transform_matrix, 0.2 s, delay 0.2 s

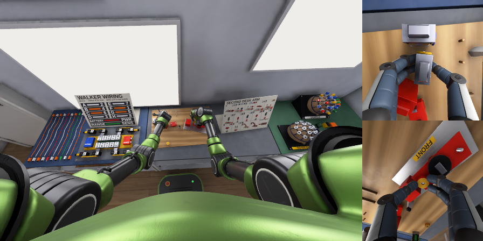R 579 -159 811, 0 0 -100, -84 -55 0, 18, tips 0 -18 145, 12 17 146, -12 17 147. L 625 137 764, 6 34 -94, 98 -18 0, 13, tips 0 15 145, 12 -15 146, -12 -15 146. Base. Camera 100 -5 1703, 49 -4 -87, -8 -100 0
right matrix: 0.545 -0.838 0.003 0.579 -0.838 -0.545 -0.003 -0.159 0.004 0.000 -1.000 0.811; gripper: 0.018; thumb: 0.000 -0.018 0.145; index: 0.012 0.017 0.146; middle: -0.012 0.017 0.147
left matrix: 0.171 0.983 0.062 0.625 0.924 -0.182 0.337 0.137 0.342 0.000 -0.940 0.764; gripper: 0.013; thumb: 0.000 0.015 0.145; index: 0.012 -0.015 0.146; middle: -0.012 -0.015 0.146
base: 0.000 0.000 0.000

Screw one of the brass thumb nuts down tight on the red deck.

right matrix: 0.996 -0.092 0.002 0.580 -0.092 -0.996 0.000 -0.159 0.002 0.000 -1.000 0.812; gripper: 0.031; thumb: 0.000 -0.026 0.145; index: 0.012 0.022 0.146; middle: -0.012 0.023 0.147
left matrix: 0.171 0.983 0.062 0.625 0.924 -0.182 0.337 0.136 0.342 0.000 -0.940 0.764; gripper: 0.000; thumb: 0.000 -0.015 0.127; index: 0.012 0.010 0.135; middle: -0.012 0.011 0.133
